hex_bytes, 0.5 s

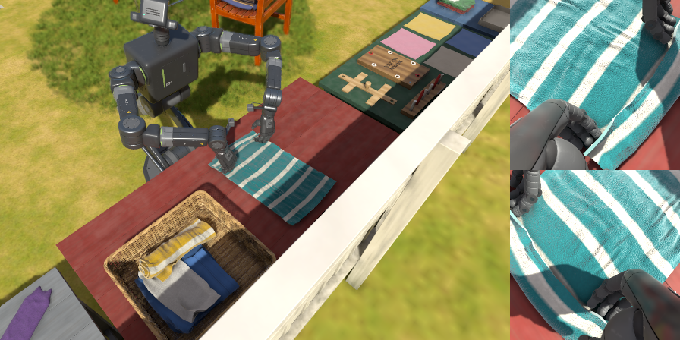R -124 1139 941, -45 79 42, 77 58 -27, 34, tips 16 24 125, 22 74 126, 3 71 125, -13 70 122, -28 75 110. L 22 1139 1103, -44 79 43, -30 -58 76, 39, tips 15 -19 124, 21 -73 126, 4 -72 125, -13 -74 123, -29 -75 110. Base. Camera 1951, 1 79 61, 100 -2 0

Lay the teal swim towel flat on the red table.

7DD87F78F5867217FA77F7EE80F80280A7FA7FC80D8457E78078867EE80A8217FD7D0779784A7C71680376B80E7CD8038067E77FF7FE7B17F98077DB7EA80E7DC7FD800800800
